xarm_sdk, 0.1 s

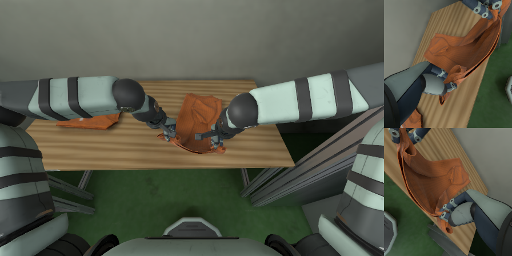R 404 -86 235, -26 -1 -97, 97 4 -26, 0, tips 12 30 104, 18 40 105, 3 41 106, -11 39 102. L 434 88 236, -23 10 -97, -88 41 25, 0, tips 14 -34 105, 18 -47 106, 4 -46 105, -11 -41 103. Base. Head 0 52. Camera 129 0 689, 61 0 -79, 0 -100 0
right.set_servo_cartesian([404.4, -86.1, 234.7, -165.1, -0.1, 92.4])
right.set_gripper_position(0)
right.move_thumb(12.2, 30.2, 103.9)
right.move_index(17.9, 39.5, 104.6)
right.move_middle(3.3, 40.9, 105.9)
right.move_ring(-10.7, 38.6, 101.8)
left.set_servo_cartesian([433.7, 88.2, 235.7, 165.3, -0.5, -114.8])
left.set_gripper_position(1)
left.move_thumb(14.5, -34.0, 104.6)
left.move_index(17.8, -47.1, 105.9)
left.move_middle(4.1, -46.3, 104.6)
left.move_ring(-10.7, -41.3, 102.6)
base.move(0.0, 0.0, 0.0)
head.move(-0.1, 51.9)

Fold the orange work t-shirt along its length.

right.set_servo_cartesian([405.0, -85.9, 239.4, -164.8, -0.1, 92.2])
right.move_thumb(18.2, 68.1, 80.6)
right.move_index(14.2, 15.9, 90.4)
right.move_middle(4.6, 27.3, 97.8)
right.move_ring(-10.7, 39.2, 102.1)
left.set_servo_cartesian([434.4, 88.4, 240.5, 164.7, -0.4, -114.8])
left.set_gripper_position(0)
left.move_thumb(15.1, -53.7, 96.2)
left.move_index(16.8, -34.5, 100.7)
left.move_middle(4.1, -41.3, 102.3)
left.move_ring(-10.4, -40.8, 102.0)
base.move(0.1, 0.0, 0.0)
head.move(0.1, 52.0)
